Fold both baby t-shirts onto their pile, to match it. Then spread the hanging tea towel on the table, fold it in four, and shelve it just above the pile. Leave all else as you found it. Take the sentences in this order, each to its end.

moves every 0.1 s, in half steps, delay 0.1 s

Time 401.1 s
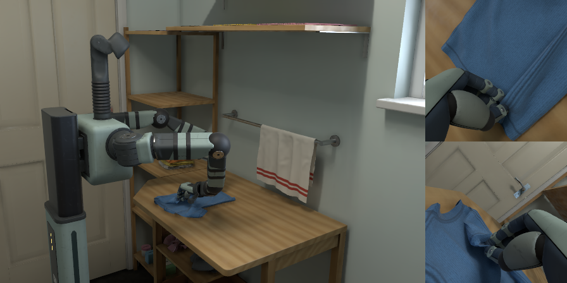C514 R467668669463585538441447561000t512539602i516548606m504543604r489541602e503588594 L501670714469585543450447569000t513462602i520452606m503455604r489459602e441586699

R502498494491502490500t501493502i501500499m500506501r500507500 L503498491490500492500t500506502i498499499m500496501r500492500
R503498492489504490500t500491503m500505502 L503498491492500493500t500509503i499499500
R503496492491504490500t500487503i500504500m500507501r500508500e498478495 L503498491492500493500t500514503i500495500m500492501r500492500
R503496491491502490500t500492502i500503501m500503501r500504500e498482495 L501496490492498493500t500508502i500498501m500497501r500497500
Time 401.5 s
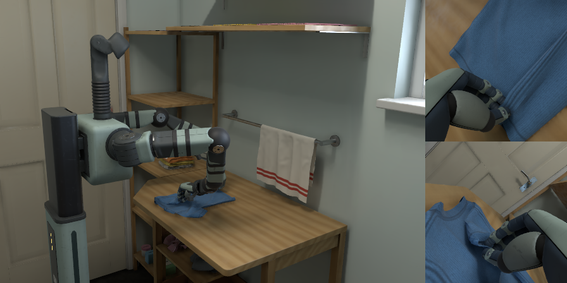C514 R468668668470590533439456566002t512533604i518548605m504548605r489547602e502583594 L503670712473589537448454572004t513467604i517451605m503451605r489451602e440585701

R505496491491502490500t500493500i500505500m500505500r500506500 L501496490490500492500t500506500i500496500m500496500r500495500
R503498491489502490500t500499500i500501500m500501500r500501500 L501498492489500494500t500501500i500499500m501500500r500499500
R503498491489504490500t500497500i500503500m500504500r500504500 L502498494489500494500t500503500i500496500m500497500r500496500
R503496491490504492500t500499500i500501500m500501500r500501500 L502498494492500493500t500501500i500499500m500499500r500499500
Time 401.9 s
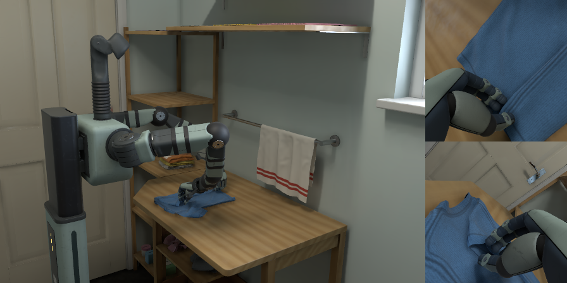C514 R469667666477594526438465570013t512526605i518552605m504552605r489552602e501578593 L504670710477592531445462574014t513474605i517448606m504447605r489447602e439584703

R505496491491502490500t500496500i500504500m500505500r500505500 L500496494492500493500t500503500i500496500m500496500r500496500
R505496491491502490500t500493500i500507500m500507500r500507500 L500494494490498492500t500506500i500494500m500494500r500494500
R505488491489506490500i500507500m500507500r500507500 L499488496490496492500t500506500m500493500r500493500
R506478489488508492500 L499480496489496490500
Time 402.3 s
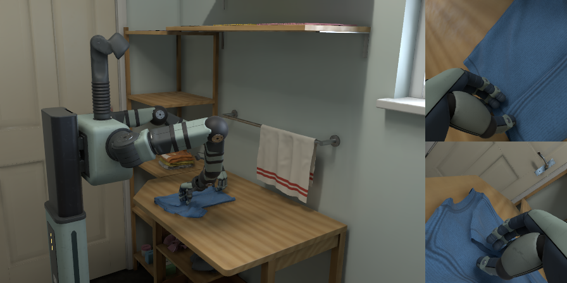C514 R471667664483597520438474574023t512521605i518557605m504558605r489558602e500573594 L505669708482595524443470576024t513478605i518442606m504443605r489442602e438584706

R506466487487510489500 L496468492487494489500m500498500r500498500
R506460487487510489500 L496460492487494489500
R508460488488510492500 L494458494489494490500
R511464487488508492500 L491462497489494490500t500501500
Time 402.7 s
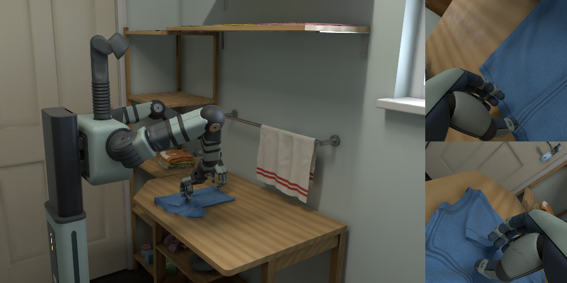C514 R473660661491599512442485580029t512519605i518560605m504560605r489561602e497564592 L506663706488598515438481576029t512481605i518440606m503439605r489439602e435578711

R518472483490508492500 L485470499490490492500
R524480479493506496500 L478478503494488494500
R532486475496506499500 L466480507496488494500
R539486473496506499500 L456480510494486494500
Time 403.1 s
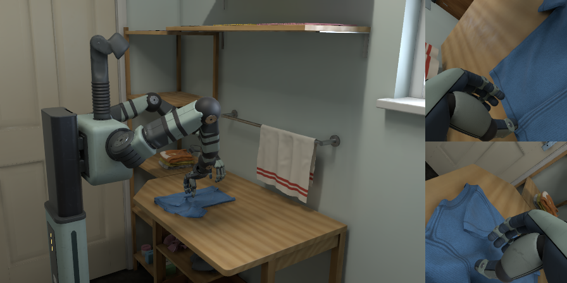C514 R478655657496600506446493584029t512519605i518560605m504561605r489561602e494556589 L503657706493599508432489572030t512482605i518440606m503439605r489439602e430571716

R547486474497506497500 L446482511493486496500e457464538
R549488474495504496500 L441484512495488496500e454466537
R550492479495504496500 L442486510496488494500
R548494485494506498500 L443488506496486494500
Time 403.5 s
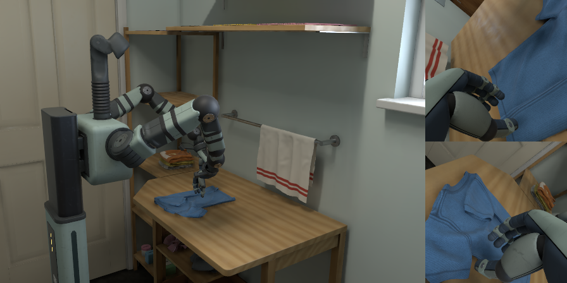C514 R488653651498600503449496586029t512519605i518560605m504561605r489561602e492554583 L492654709496600504425495566030t512482605i518440606m503439605r489439602e421562723

R545494492496506499500 L448488499496486494500
R540496499497506497500 L454490493495488496500
R536498506 L461492484497490497500
R533498514498500499500i500499500m500499500r500499500 L467492480498490499500t500499500m500501500r500501500
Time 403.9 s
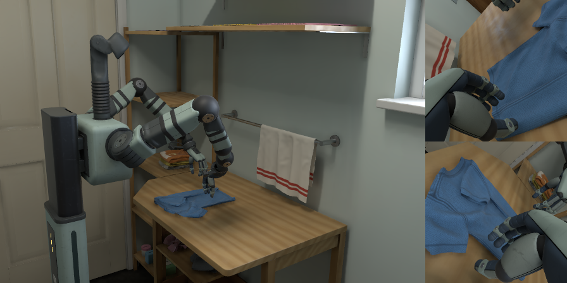C514 R498652650500600501453499588029t512519605i518560605m504561605r489561602e492554582 L482652708500600500419500558030t512482605i518440606m503439605r489439602e412556728

R536498519 L469492474500490500500
R540500520500498500500t501501500 L468494470500490500500i500501500m500501500
R541498522r500499500 L467494467500492500500t500499500m500501500r500501500
R542498525501498498500i500499500m500499500 L469492468500492500500t500499500m500501500r500501500
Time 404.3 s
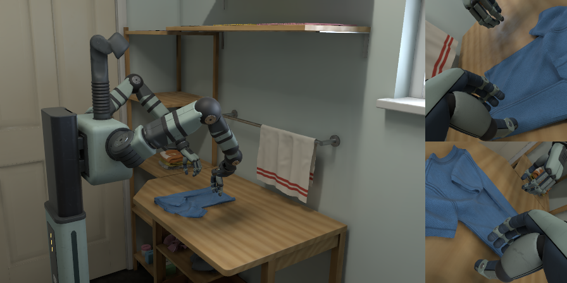C514 R506652654499600500451499587028t512519605i518560605m504560605r489560602e494556587 L475650702500600500415500552029t512481605i518440606m503440605r489440602e408551727

R540500524t500501500 L471494467500490500500
R540500524i500499500m500499500r500499500 L474496466500490500500t500499500i500501500m500501500r500501500
R538498524500498500500 L478496467500490500500
R535498522t500501500i500499500m500499500r500499500 L481496468500492500500t500499500i500501500m500501500r500501500
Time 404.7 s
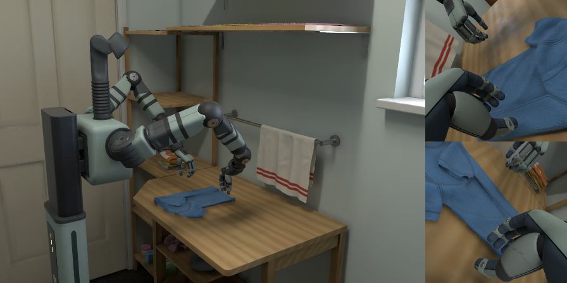C514 R516652659500600500451500587026t513520605i518559605m504559605r489559602e496560592 L470649695500600500411500546027t513480605i518441606m503441605r489441602e406547725

R529498520 L487498470500492500500
R526500517 L493498472500492500500
R519500517501498498500 L499498472500494500500
R512500519 L505500468500496500500
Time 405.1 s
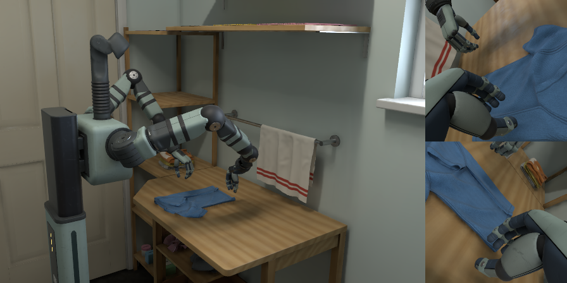C514 R522652663499600500450500587025t513520605i518558605m504558605r489559602e497564597 L468649689500600500408500540025t513480605i517442606m504442605r489441602e407545722

R509502524500498500500 L510502463
R505506527500498500500 L515504456500498500500
R502508530 L521506452
R500508532 L524506447500498500500
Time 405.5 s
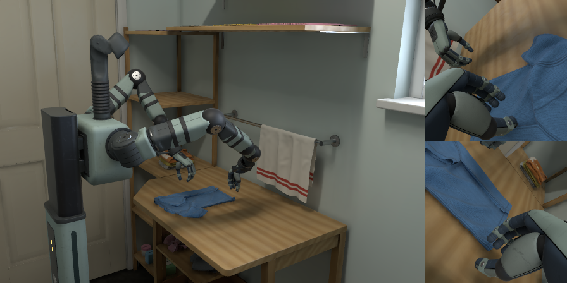C514 R524653668500600500448500586025t513520605i518558605m504558605r489558602e498568602 L471650681500600500408500539025t513480605i517442606m504442605r489441602e413545717

R495510532500498500500 L527506446500496500500
R493510532 L527508446
R492510531501498498500 L528508448501498498500
R492512529 L528510450501498498500
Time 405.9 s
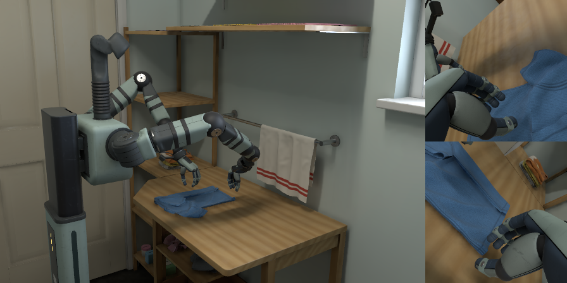C514 R524655675499600500447500585025t513520605i518558605m504558605r489558602e498572607 L477652669500600500407500537025t513480605i517442606m504442605r489441602e421546707

R492510525 L524510455500498500500
R490510518500498500500 L522510459500498500500
R489510513 L521508465
R490510509 L519510469
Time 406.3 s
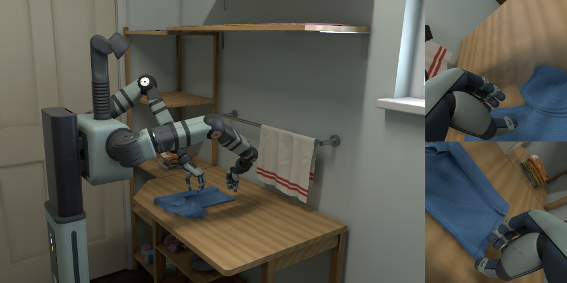C514 R522658680500600500446500584025t513520605i518558605m504558605r489558602e498575612 L483654660500600500406500535025t513480605i517442606m504442605r489441602e427549699

R491508508 L519512470
R490508509 L516514472e521526488
R492510510 L515516474e520532498
R493510508 L517516476e519538506
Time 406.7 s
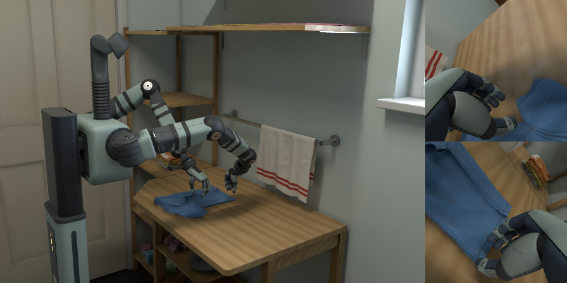C514 R521660682500600500446500584025t513520605i518558605m504558605r489558602e497577613 L487657654499600500406499535025t513480605i517442606m504442605r489441602e431553694

R492510506 L514516477e520542509
R492510504 L514516477e518540508
R494510504 L512518477e518544508
R495510502 L511518480e516544508
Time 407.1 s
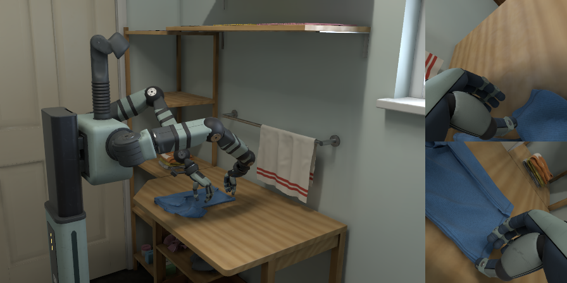C514 R520663683500600500446500584025t513520605i518558605m504558605r489558602e497578615 L490661649500600500406500535025t513480605i517442606m504442605r489441602e435561695

L506512489
hold
R496498501
hold
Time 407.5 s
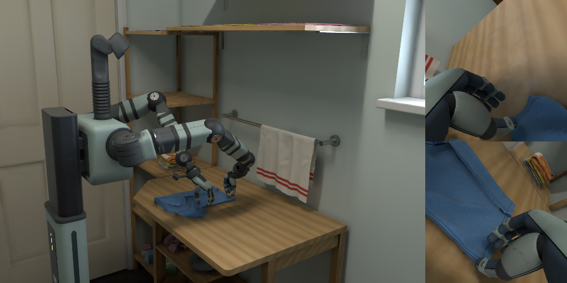C514 R520664683500600500446499584025t513520605i518558605m504558605r489558602e497580615 L492663646500600500406500535025t513480605i517442606m504442605r489441602e437566696

hold
R497502501 L496502501
R497506503 L495508502
R494508504 L493510502
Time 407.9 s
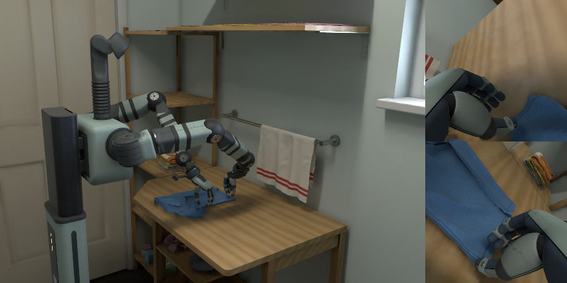C514 R520665684500600500446500584025t513520605i518558605m504558605r489558602e497580615 L492664646500600500406500535025t513480605i517442606m504442605r489441602e437567696

R494508506 L493510502
R494508504 L494510500
R497508503 L496510501
R497508501 L496510501
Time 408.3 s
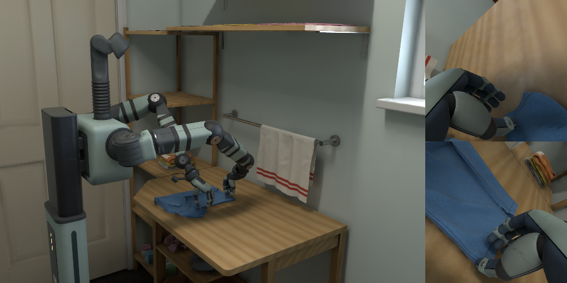C514 R519667685500600500446499584025t513520605i518558605m504558605r489558602e497582616 L491666647500600500406500535025t513480605i517442606m504442605r489441602e438568696

R496510501 L496510501
R496510501 L497510501
R497508501 L497510501
R497508501 L498510499e503520510
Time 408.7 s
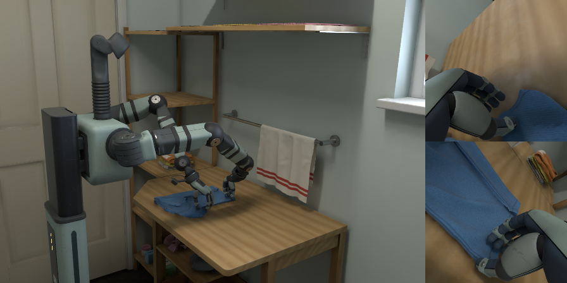C514 R519669685500600500447499584025t513520605i518558605m504558605r489558602e497583617 L491669647500600500406500535025t513480605i517442606m504442605r489441602e438570696

R496510499 L498510499e504526514
R496510499 L497510501
R498510499 L497510501
R498508499 L498510499e502516507
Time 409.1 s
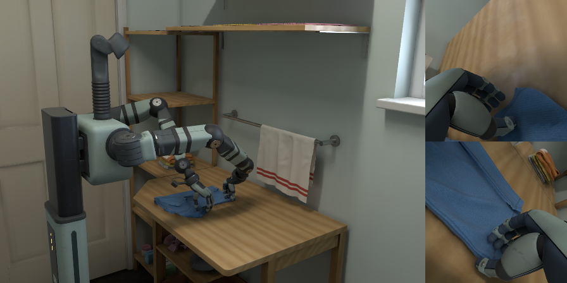C514 R519672685500600500447499584025t513520605i518558605m504558605r489558602e497585617 L491671647500600500406500535025t513480605i517442606m504442605r489441602e439573698

R496508501 L498510499
R498498499 L497496501
R498498499
hold
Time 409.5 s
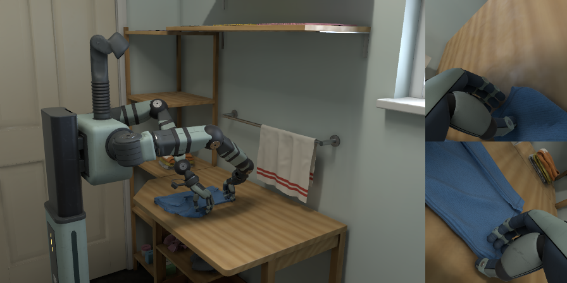C514 R520672685500600501446499584024t513520605i518557605m504557605r489558602e497586618 L491672647500600500406500535025t513480605i517442606m504442605r489441602e439575698

hold
R496498499
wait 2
R496500501 L498502499
R496504501m499501501 L498504499
R496506499 L498504499
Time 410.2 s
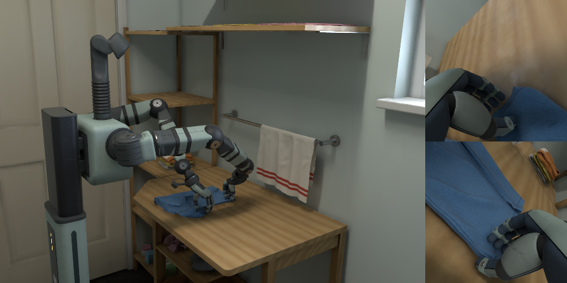C514 R519672685500600501447499585024t513520605i518557605m504557605r489558602e497586618 L491672647500600500406500535025t513480605i517442606m504442605r489441602e439575698

R498506499498500499500i500501501 L497504501
R498506499 L497504501
L497506501
Ri500502501 L499506502
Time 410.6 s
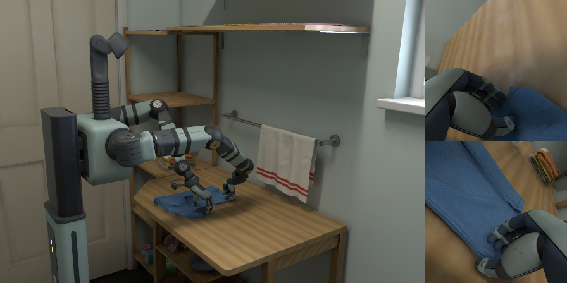C514 R519672685500600501446499584023t513521605i517557605m503557605r489558602e497586618 L491673647500600500406500535025t513480605i517442606m504442605r489441602e439576698

Rt500502499i501500500m500500501r500499500 L497506501t500498500i500502500m500501500r500501500
Rt500502500i501500500r500498500 Lt500496499i500503499r500504500
R496506501t500502500i500498500m500499500r500499500 L495504502t501489497i500507498m500503499r500507500
R496506501t500503500i500498500r500496500 L495504502t502481495i500510497m500505499
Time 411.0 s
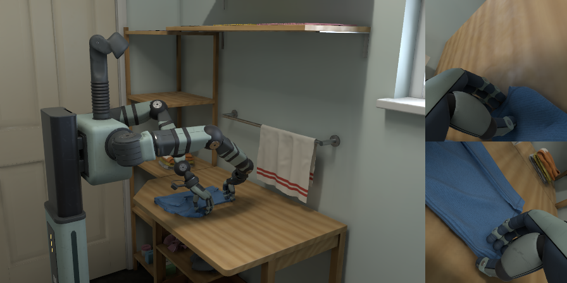C514 R519672685500600501447499584021t513522604i518556605m503556605r489557602e497587618 L490673647500600500406500535023t512479604i517444605m504443605r489444602e439576698

R496506501t501512497i500493498m500497499r500493500 L495504502t502478493i500511497m500506498
Rt501520493i500489496m500494498r500492500 L495502502i500508497r500502500
R496504501t502521492i499488496m500494498 L493500502t501490496i500507498m500504499r500502500
Rt501514494m500495499 L493502502t501490496i499508498m500503499r500503500
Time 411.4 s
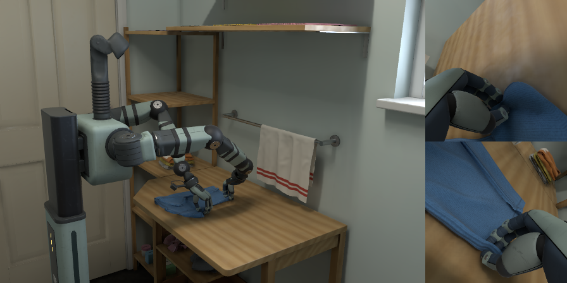C514 R519673686500600500447500585002t514535601i518548603m503551603r489550602e497587618 L490674647500600500406500535002t514463601i518451603m504448603r489449602e439576698

R496502501i499493498r500498500 L493502502m500503500
R497504503i500492498 L492504504t501489495i499510497m500504499r500503500
R497504503t501512495m501497499r500498500 L492504504500500500500
R495504502i500491497m501497499r500498500 L492504504t501488495i500511496m500504499r500502500
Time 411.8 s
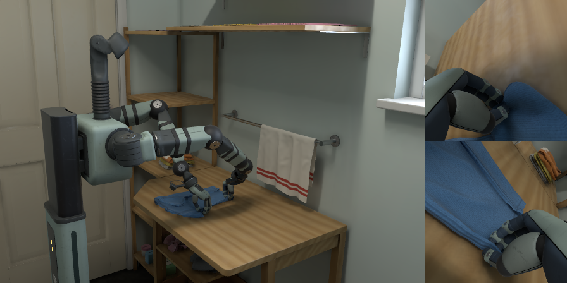C514 R519673686500600500447500585001t513535601i517547603m503549603r489548602e497587619 L489674647500600500406500535000t514463601i517451604m503450604r489452602e439576699

R495506502t501513495m500496499 L492506504
R495506502i499491497r500498500 L492506504m500504499r500501500
R495504502t501514494 L490504503i499512496r500501500
Ri500490497 Lt501487494r500501500
